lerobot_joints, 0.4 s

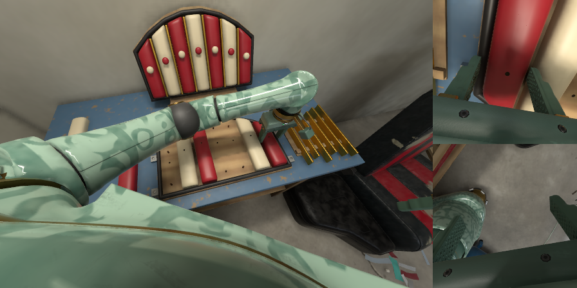R joints 27 110 -36 125 -105 76 4, 334 -459 104, 1 -1 -100, -1 -100 1, 110. L joints 70 -8 -64 71 97 -131 -34, 487 -83 38, 1 0 -100, -52 85 -1, 61. Torso joints 267. Base. Head 17 60. Camera 160 19 478, 47 15 -87, 30 -95 0
{"right_j1.pos": 27.5, "right_j2.pos": 110.3, "right_j3.pos": -35.9, "right_j4.pos": 125.3, "right_j5.pos": -105.4, "right_j6.pos": 75.9, "right_j7.pos": 3.9, "right_grip.pos": 100, "left_j1.pos": 69.6, "left_j2.pos": -8.2, "left_j3.pos": -64.4, "left_j4.pos": 71.4, "left_j5.pos": 97.4, "left_j6.pos": -131.2, "left_j7.pos": -33.9, "left_grip.pos": 55, "t1.pos": 266.6, "forward.pos": 0.0, "left.pos": 0.0, "turn_left.pos": 0.0, "pan.pos": 17.3, "tilt.pos": 60.2}

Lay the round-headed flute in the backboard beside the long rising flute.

{"right_j1.pos": 27.5, "right_j2.pos": 110.3, "right_j3.pos": -36.0, "right_j4.pos": 125.4, "right_j5.pos": -105.4, "right_j6.pos": 75.9, "right_j7.pos": 4.0, "right_grip.pos": 100, "left_j1.pos": 71.2, "left_j2.pos": -7.7, "left_j3.pos": -64.6, "left_j4.pos": 72.6, "left_j5.pos": 100.7, "left_j6.pos": -133.1, "left_j7.pos": -31.4, "left_grip.pos": 48, "t1.pos": 266.7, "forward.pos": -0.1, "left.pos": 0.1, "turn_left.pos": 0.0, "pan.pos": 17.3, "tilt.pos": 60.2}
